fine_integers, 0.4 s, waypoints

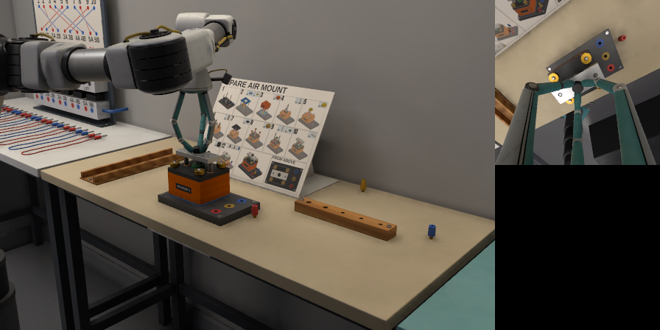R 227 -520 150, -1 -1 -100, -100 6 1, 18, tips 0 -14 199, 13 8 199, -14 9 199. Base. Camera -1061 -883 532, 94 17 -31, 18 -98 -1
22660,-51966,14965,21482,-22735,-10,1774,0,-1420,19855,1281,771,19915,-1427,858,19880,0,0,0

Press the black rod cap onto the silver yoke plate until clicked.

22660,-51966,14765,21514,-22857,38,2402,0,-1835,19899,1464,913,19950,-1785,989,19904,22,-29,-4
